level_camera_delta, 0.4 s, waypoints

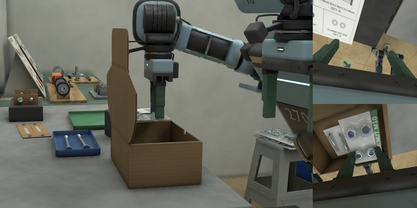R 4 193 1140, 0 100 0, -18 0 98, 45. L 214 140 783, 0 100 0, -35 0 94, 110. Base. Camera 320, 0 15 99, 100 -1 0

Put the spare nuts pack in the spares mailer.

R504501481500499500482 L500500500 B499500500
